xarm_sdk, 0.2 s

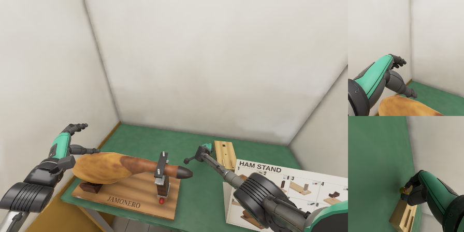R 564 -353 34, -9 -57 -82, 99 -14 -1, 2, tips 15 35 124, 16 59 125, 7 45 63, -10 42 56, -22 41 51. L 492 211 389, 71 -42 -57, -71 -41 -58, 93, tips 15 7 124, 21 -100 125, 4 -101 126, -12 -101 122, -27 -99 105. Base. Head -12 36. Camera 86 -18 744, 79 -17 -59, -21 -98 0
right.set_servo_cartesian([564.1, -353.4, 33.7, -179.3, 35.2, 82.4])
right.set_gripper_position(19)
right.move_thumb(15.1, 35.0, 123.9)
right.move_index(16.0, 59.1, 125.3)
right.move_middle(6.8, 45.2, 62.9)
right.move_ring(-10.4, 42.4, 56.3)
right.move_little(-21.7, 41.4, 51.1)
left.set_servo_cartesian([491.8, 210.5, 388.8, -134.5, -35.7, -90.6])
left.set_gripper_position(821)
left.move_thumb(15.4, 7.1, 124.4)
left.move_index(20.7, -100.2, 125.4)
left.move_middle(4.3, -101.1, 125.8)
left.move_ring(-12.5, -101.3, 121.6)
left.move_little(-27.4, -99.5, 104.9)
base.move(0.0, 0.0, 0.0)
head.move(-12.1, 35.9)

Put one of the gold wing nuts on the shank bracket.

right.set_servo_cartesian([564.2, -353.4, 25.4, -179.4, 35.2, 82.4])
right.set_gripper_position(0)
right.move_thumb(15.9, 42.8, 121.4)
right.move_index(17.0, 52.2, 123.2)
right.move_middle(6.7, 45.3, 62.9)
right.move_ring(-10.6, 42.7, 56.1)
right.move_little(-21.3, 41.4, 50.9)
left.set_servo_cartesian([491.6, 210.6, 388.8, -134.5, -35.7, -90.6])
left.set_gripper_position(822)
left.move_thumb(15.3, 7.2, 124.4)
left.move_index(20.6, -100.2, 125.5)
left.move_middle(4.3, -100.9, 125.8)
left.move_ring(-12.6, -101.5, 121.6)
left.move_little(-28.0, -100.9, 104.3)
base.move(-0.1, 0.2, 0.0)
head.move(-11.9, 35.8)
